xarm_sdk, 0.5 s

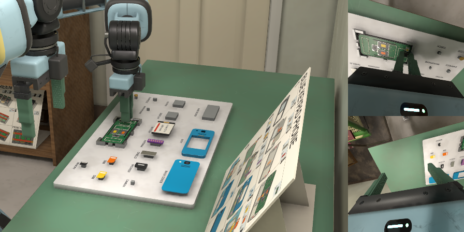R 387 -191 1018, 0 0 -100, 0 100 0, 110. L 402 206 835, 0 0 -100, -1 100 0, 13. Base. Camera 832 -1027 1468, -22 87 -44, 97 25 1
right.set_servo_cartesian([387.5, -191.2, 1018.4, 180.0, 0.0, 180.0])
right.set_gripper_position(850)
left.set_servo_cartesian([402.5, 206.4, 834.7, 179.9, 0.0, -179.7])
left.set_gripper_position(100)
base.move(0.0, 0.0, 0.0)

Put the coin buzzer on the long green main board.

left.set_servo_cartesian([402.1, 207.9, 841.6, 179.9, 0.0, -179.7])
left.set_gripper_position(127)
